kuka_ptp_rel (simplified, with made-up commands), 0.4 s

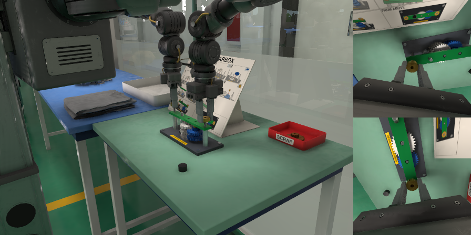R joints 95 18 -116 114 -65 -5 -81, 439 -139 911, 0 0 -100, 100 -9 0, 28. L joints 93 6 -110 102 -70 -2 157, 455 50 918, 0 0 -100, -49 -87 0, 28. Torso joints 792. Base. Camera -143 -775 1220, 56 76 -33, 80 -60 -5

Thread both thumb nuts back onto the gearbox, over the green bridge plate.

R: PTP_REL {A1 -0.02, A2 0.00, A3 -0.01, A4 -0.11, A5 0.02, A6 0.05, A7 -0.10}
R: GRIP(0.2)
L: PTP_REL {A1 -0.51, A2 -0.08, A3 -0.27, A4 -0.54, A5 0.24, A6 -0.35, A7 -0.44}
L: GRIP(0.0)
